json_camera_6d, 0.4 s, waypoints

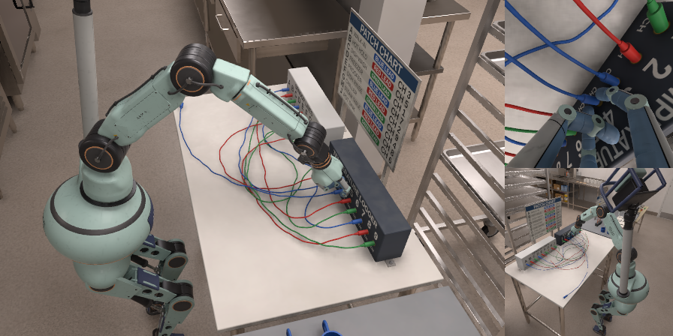R 257 69 1363, 42 57 70, 86 -50 -11, 29, tips 0 28 102, 17 10 146, -17 9 146. Base. Camera 1037, 0 -73 -68
{"arm": {"position": [0.257, 0.069, 1.363], "rotation": [-0.290, -0.650, 0.703, 0.860, -0.500, -0.107], "gripper": 0.029, "thumb": [0.000, 0.028, 0.102], "index": [0.017, 0.010, 0.146], "middle": [-0.017, 0.009, 0.146]}, "base": [0.000, 0.000, 0.000]}

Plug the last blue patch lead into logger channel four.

{"arm": {"position": [0.237, 0.073, 1.361], "rotation": [-0.245, -0.662, 0.709, 0.877, -0.462, -0.129], "gripper": 0.028, "thumb": [0.000, 0.028, 0.102], "index": [0.017, 0.010, 0.146], "middle": [-0.017, 0.009, 0.146]}, "base": [0.000, 0.000, 0.000]}
